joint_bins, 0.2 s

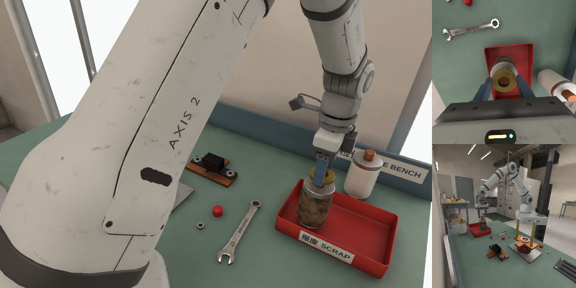R joints -30 37 99 0 45 -98, 542 278 173, 0 0 -100, 78 63 0, 53. Torso joints 526. Base. Camera 162 -135 594, 25 79 -56, 95 -30 0

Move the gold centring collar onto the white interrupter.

130 133 109 128 142 126 101 128 128 128 128
